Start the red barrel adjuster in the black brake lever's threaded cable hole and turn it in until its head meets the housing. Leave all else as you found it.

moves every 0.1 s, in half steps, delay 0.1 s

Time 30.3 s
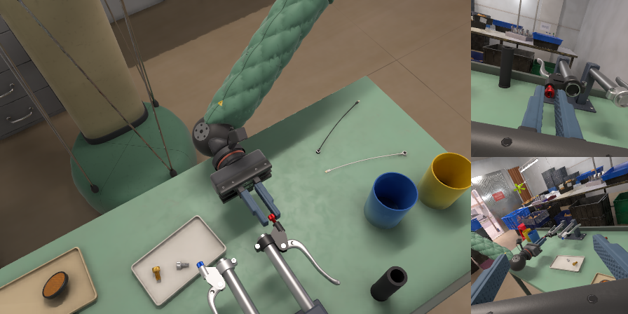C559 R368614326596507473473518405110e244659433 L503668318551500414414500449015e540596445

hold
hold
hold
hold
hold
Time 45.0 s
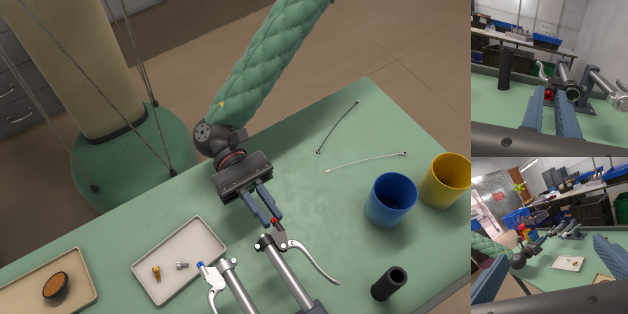C559 R368614326596507473473518405110e244659433 L503666316551500414414500449015e541594445

L510514506
L505530503
L498524499
R500496502 L493506498
L496490499
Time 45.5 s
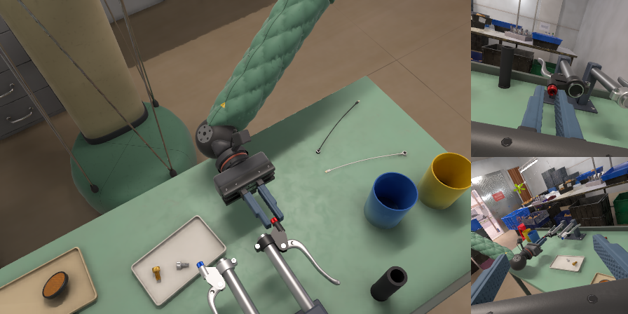C559 R368614326596507473473518405110e244659433 L504670316551500414414500449015e540597444

L501482504
R499498504 L503484505
hold
hold
hold
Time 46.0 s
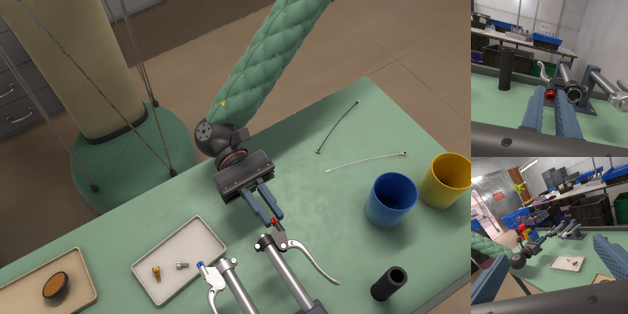C559 R368614326596507473473518405110e244659433 L504668317551500414414500449015e540596445

L499498502
hold
hold
L499496502
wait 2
L503508503
L503514505e496504491
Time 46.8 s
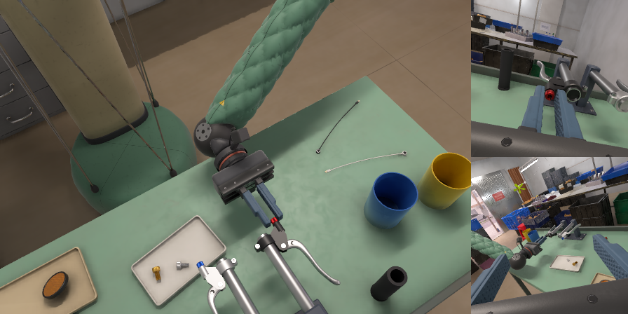C559 R368614326596507473473518405110e244659433 L504668317551500414414500449015e540596445

L496510501
L491498496
R499496502 L493478496
L498464500
L503470505
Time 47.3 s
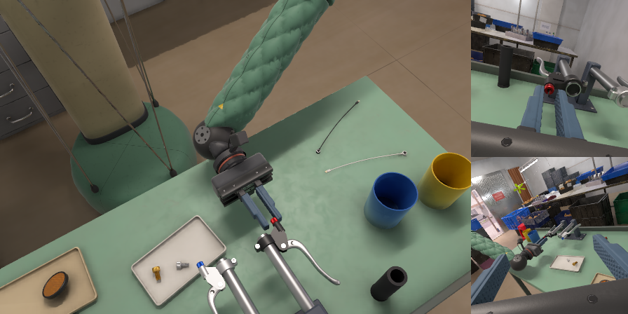C559 R368614326596507474473518405110e244659433 L503668316551500414414500449016e541595444

L508490508
L510514506
R500498502 L504530501
L498524499
L491504496e490504484
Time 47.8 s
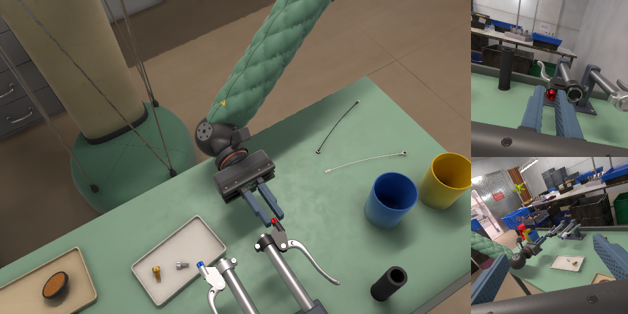C559 R367614326596507473473518405110e244659433 L504670317551500414414500449015e540597444

L491480496e499490488
L496464501e505484497
L503472505
L508488508
R500498502 L508514506
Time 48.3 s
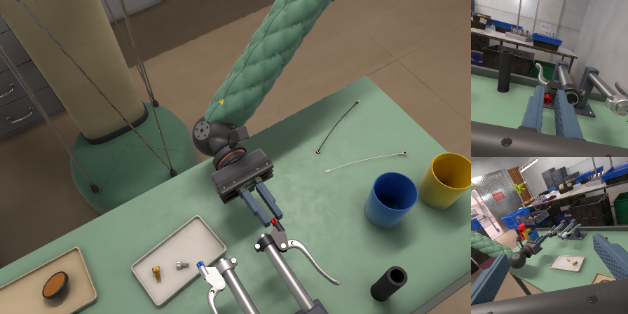C559 R367614326596507473473518405110e244659433 L504666317551500414414500449015e541594445

L505528503
R500498502 L496522499
L491508496
L494490499
L501480504
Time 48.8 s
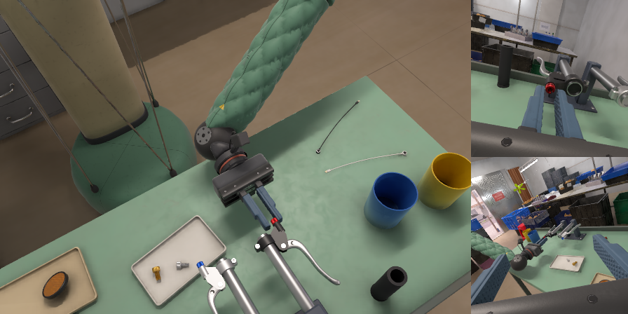C559 R368614326596507474473518405110e244659433 L503670316551500414414500449016e540597444

L503482505
R499498502
R500498502
L498498500
hold
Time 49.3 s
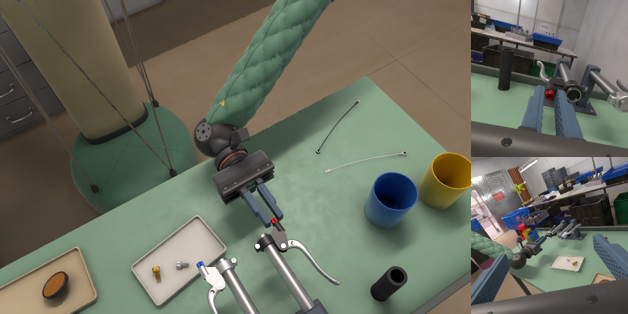C559 R367614326596507473473518405110e244659433 L504668317551500414414500449015e540596445

hold
L501496504500500500491
hold
hold
hold
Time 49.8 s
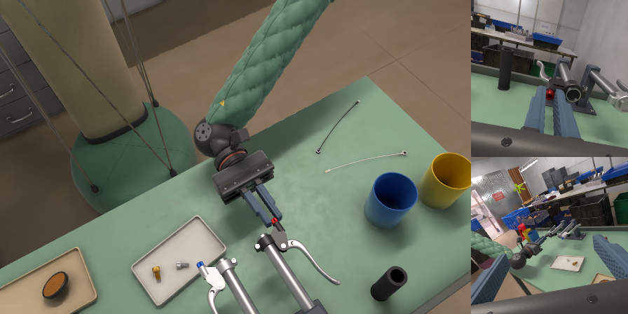C559 R368614326596507473473518405110e244659433 L504668316551500414414500449011e540596445

L500498502513500478500e497486478
L500498502535500440500
L498498500551502413500e495450444
L498498500553502407500
L498496500555500406500e486444435
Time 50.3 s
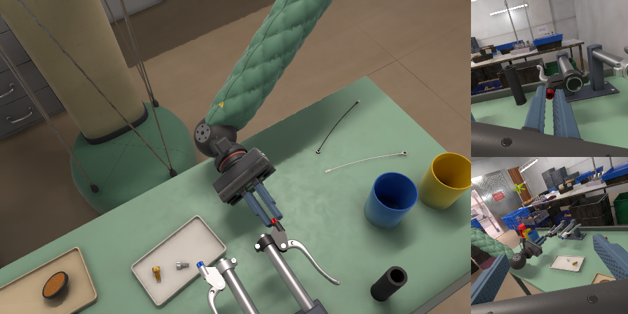C559 R368614326596507473473518405110e244659433 L504668317551500414431561460011e540586436

L498496500557500404500
L498496499544502426500e482454445
L500496500520502464500
L500498500506500490510
L500498500502500500507
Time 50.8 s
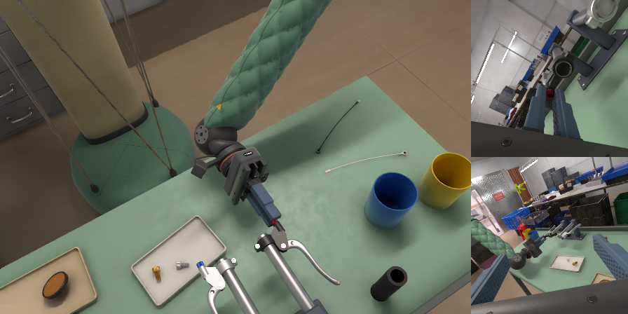C559 R367614326596507473473518405110e244659433 L504668317551500414473595484012e538576426

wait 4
L500496502
hold
hold
hold
L492496518498500500516e504520516
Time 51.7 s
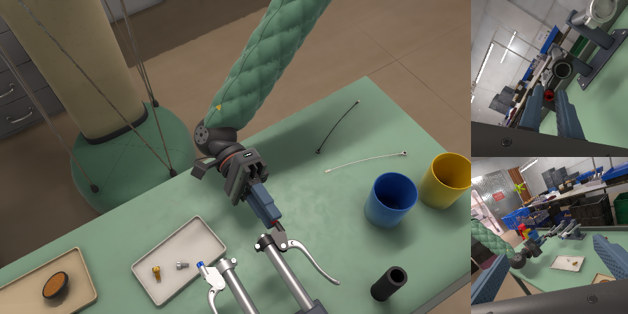C559 R368614326596507473473518405110e244659433 L504668316551501414473595485018e538576425

L483492533498500500540e514532540
L476486547500500500540e519544559
L475474549500500498540e520540565
L475468549500500498534e516522550
L475466543500500500529e513500530
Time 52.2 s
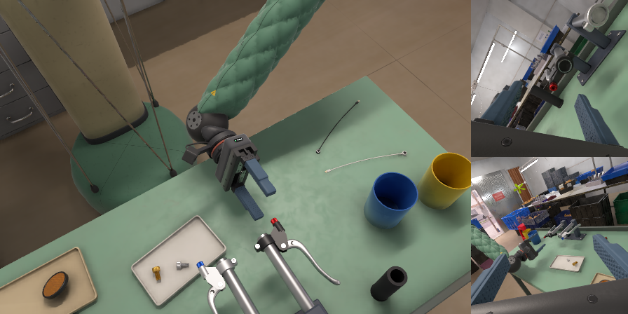C559 R367614326596507473473518405110e244659433 L498665326551501414473595485092e543584440

L479470532e510490514
L485480524
L493488514
hold
hold
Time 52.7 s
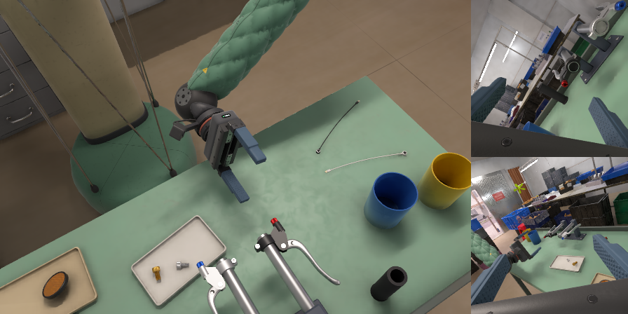C559 R368614326596507473473518405110e244659433 L494659332551501414473595485110e544583443

hold
hold
hold
hold
hold
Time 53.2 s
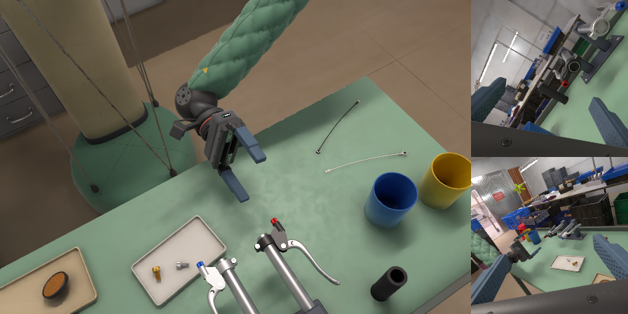C559 R368614326596507473473518405110e244659433 L495659332551501414473595485110e544583443

hold
hold
hold
hold
hold
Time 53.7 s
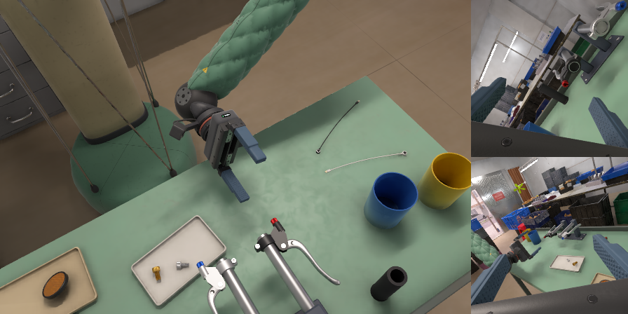C559 R368614326596507473473518405110e244659433 L495659332551501414473595485110e544583443

done
